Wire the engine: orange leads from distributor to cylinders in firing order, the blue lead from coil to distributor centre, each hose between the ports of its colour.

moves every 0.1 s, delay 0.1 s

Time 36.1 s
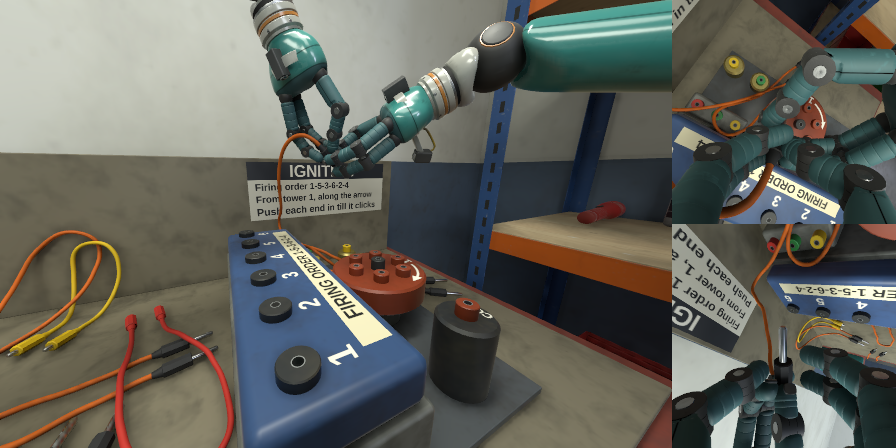C514 R501498343417552519504540409025t500479645i512521647m488521647e605481281 L495494342539591512579474444000t500506643i512499643m488482648e425465283 E496513

R497498502491498489500
R498499502493499491500t500499500 Lt500490495i500504498m500516494
Rt500498501 Lt500494498i500501500m500513496
R500501500499500499500
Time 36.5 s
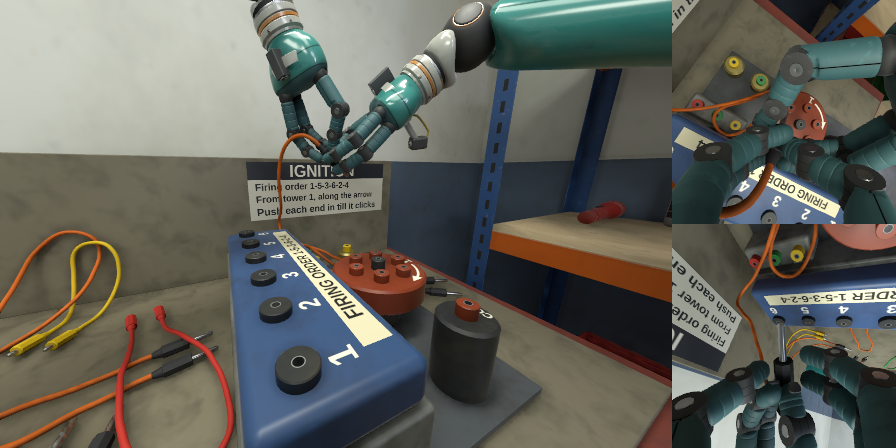C514 R500498343425565511511528405025t500479645i512521647m488521647e598475286 L495494342539591512579474444000t500506643i512499643m488482648e426465283 E496513

Lt500494497
Lt500491495i500504498m500515495
R500499500t500505500i500494500m500494500 Lt500487493i500507496m500518493
hold
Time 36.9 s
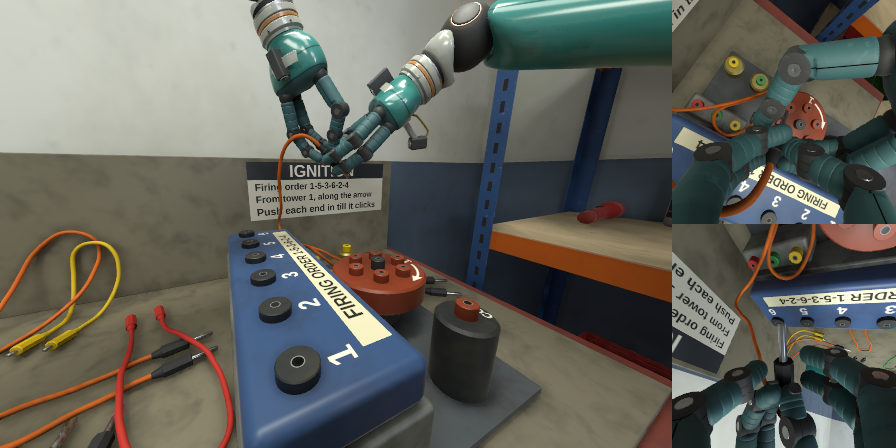C514 R500498343425565510511528405026t500478646i512521647m488521647e597475286 L495494342539591512579474444000t500506643i512499644m488482648e425465283 E496513

R500499501t500505500i500494500m500494500 Lm500519493
Rt500505500i500494500m500494500e499496500 Lt500493497i500502499m500514495
Rt500505500i500494500m500494500
Rt500505500i500494500m500494500
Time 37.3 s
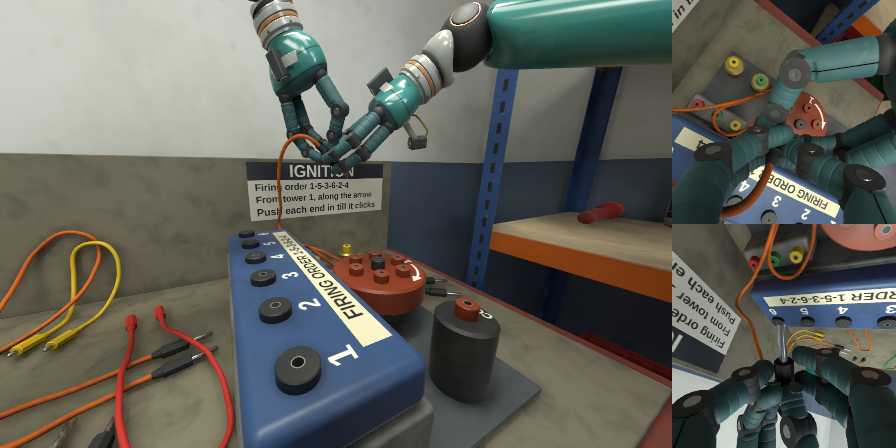C514 R500498343425565510511528405013t500484646i512514647m488514647e597474286 L495494342539591512579474444000t500506643i512499643m488482648e425465283 E496513

Rt500503499i500497499m500497499 Lt500492496
Rt500508497i500494497m500493497 Lt500489495i500504498m500517494
Rt500513494i500490495m500489495 Lt500487493i500506497m500519493
Rt500514493i500489495m500488494
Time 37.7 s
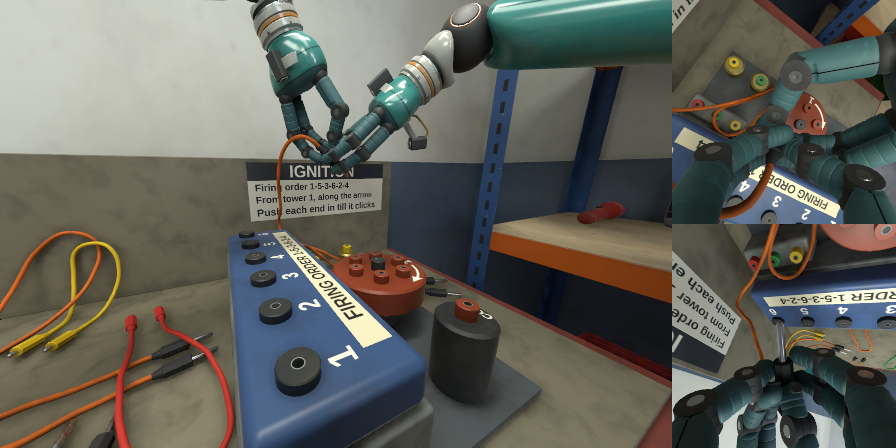C514 R500498343425565510511528405010t500485646i512512647m488513647e597474286 L495494342539591512579474444000t500506643i512499643m488482648e425465283 E496513

Rt500515493i500488495m500487494
Rt500514494m500487495
Lt500485492i500508496m500520492
Lt500483490i500509495m500522491
Lt500481489i500511494m500524490
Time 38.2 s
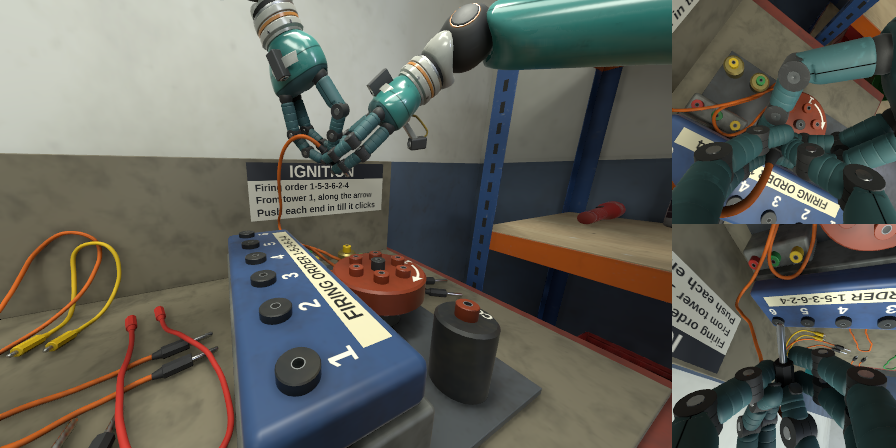C514 R500499343425565510511528405009t500486645i512512647m488513647e597474286 L495494342539591512579474444000t500506643i512500643m488482648e425465283 E496513

hold
hold
Lt500490495i500505498m500513496
Lt500501500i500499500m500501500
Lt500502500i500498500m500499500
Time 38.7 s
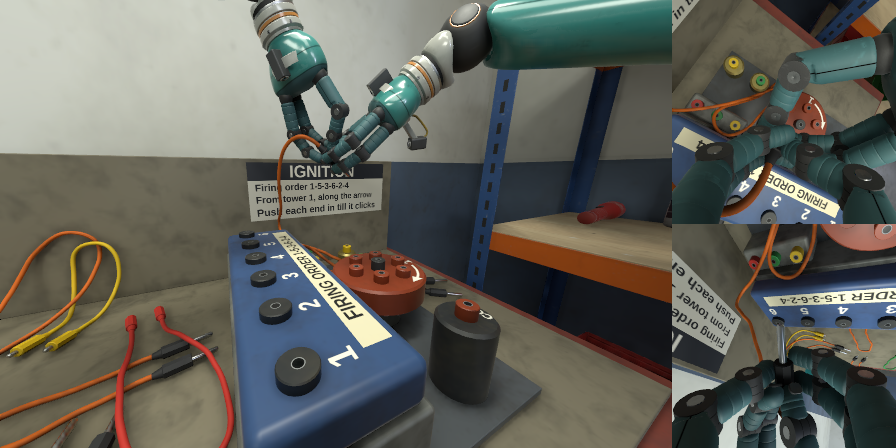C514 R500498343425565510511528405009t500486645i512511647m488512647e597474286 L495494342539591512579474444000t500505643i512500643m488482648e426465283 E496513

Lt500503500i500497500m500498500
Lt500503500i500496500m500497499
Lt500509501i500486502m500493499
Lt500512502i500483503m500493498
